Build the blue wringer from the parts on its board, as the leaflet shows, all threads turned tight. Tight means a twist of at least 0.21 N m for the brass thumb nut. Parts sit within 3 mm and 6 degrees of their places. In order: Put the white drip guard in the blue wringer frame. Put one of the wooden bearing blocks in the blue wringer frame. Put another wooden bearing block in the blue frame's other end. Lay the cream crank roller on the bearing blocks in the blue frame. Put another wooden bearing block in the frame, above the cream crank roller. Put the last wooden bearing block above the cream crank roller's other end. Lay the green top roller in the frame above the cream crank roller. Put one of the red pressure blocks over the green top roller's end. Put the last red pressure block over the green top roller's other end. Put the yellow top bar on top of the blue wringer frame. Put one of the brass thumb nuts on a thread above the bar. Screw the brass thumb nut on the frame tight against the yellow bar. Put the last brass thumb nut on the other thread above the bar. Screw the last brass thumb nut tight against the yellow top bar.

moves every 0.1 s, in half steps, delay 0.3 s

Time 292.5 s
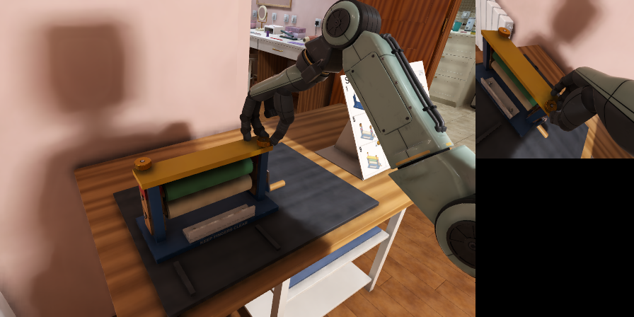C531 R515570393500600500421500562022t514543646i531599652m507569649r486552568e578561311

R486500488499510502500
R483502483497520500500t509532488i500495500m494478491
R484500481498528499500
R484502481500530500500t512529489i499495499m495479491
R484504481499532502500t513530488i499495499m495481490
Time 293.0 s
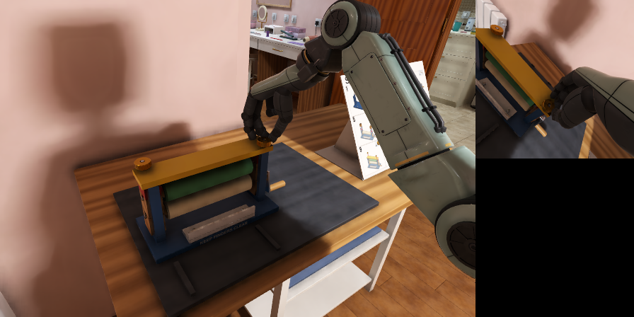C531 R516570394500600501426499567008t511550644i530590650m511564649r486552568e578561311

R486506485499532502500t514530488i499495499m496481489
R485506487499532502500t514530488i500497499m497480488
R483506486499532502500t514530487i500497499
R484508488498532499500
R484508491498532499500
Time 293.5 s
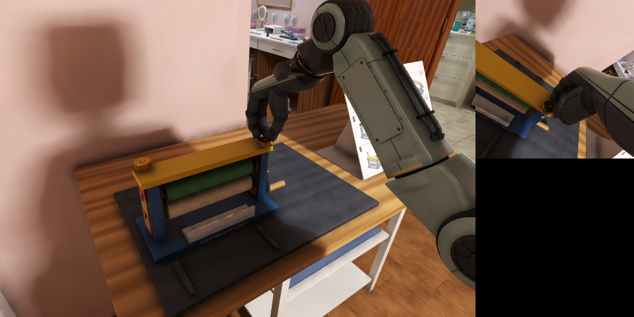C531 R516570393500600501449499586001t509554645i529584649m511565652r486552568e576562307

R487510491499532502500i500499500
R488510489499532502500t510488505i502513502m500496498r500499502
R487508491500532500500i501503502m500495498r501497512
R487508491498532499500t510487506i501500501
R488508489497528500500i500496500r500498509
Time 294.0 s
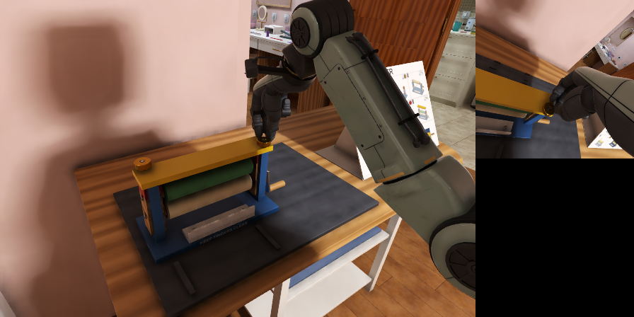C531 R515569392500600501482499598000t509564643i529581648m509568653r486552568e571562306

R488508489499516502500i500496500m499492496
Ri500496500
hold
Ri500496500
Ri500496500
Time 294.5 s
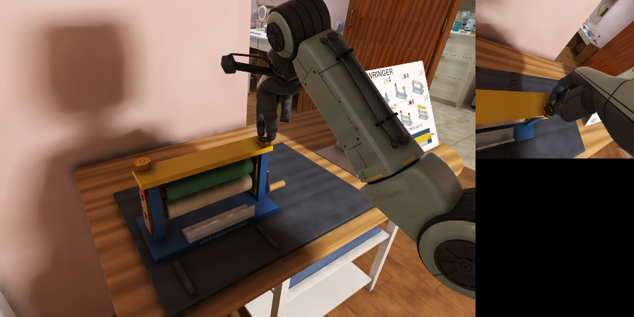C531 R515569393500600501505499600000t509563642i530583650m509571654r486548580e568560306

R498502496500500500500t510486506i500496500
Rt510485506i500496500m499492496
R495502494t509485505i500496500
Rt509485505i500496500m499493497
Rt509484504i500496500
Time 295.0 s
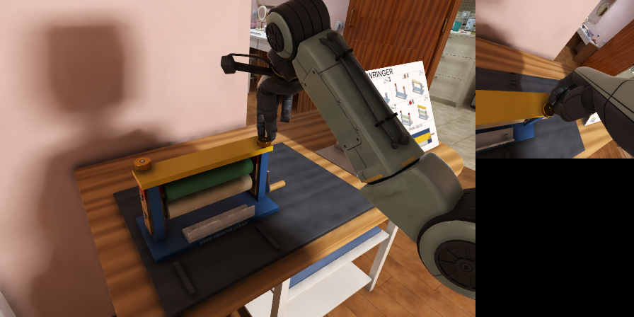C531 R515569393500600501505499600000t510562643i530577650m509571654r486548580e568560306

R501500496500500500500t509484505i500496500m499494498
Rt509483505i500495500m499495498
Rt508483504i500495500
Rt507484504i500495500
Rt508496501i499495498m499491496r500500499
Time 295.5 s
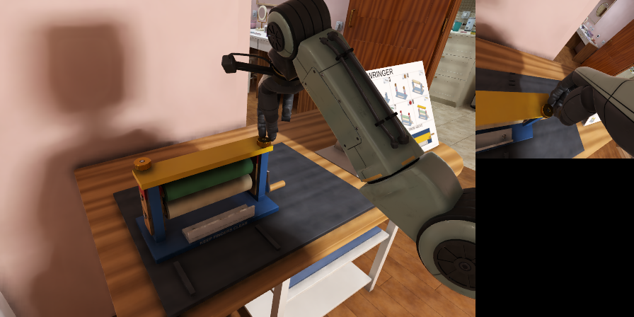C531 R516569394500600501505499600000t512557643i531571650m509568653r486548580e568560307

Rt509510496i498490495m499486492r500500496
Rt510521491i497485493m498481489
Rt510518492i497487494m498485491
Rt508503498i499496498m498498497r500500501
Rt506481503i501512500m499515500r500500503
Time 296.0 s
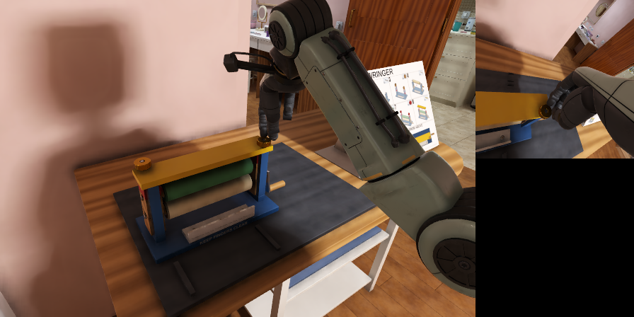C531 R516569394501600502505498600000t513552642i531567650m508563651r486548578e568560307

Rt505468505i501515502m503525503r500500504
Rt503467506i501519502m502523502
Rt501471506i500513501m501513500
Rt500476505m502504498
Rt500492502i500503500m501500499
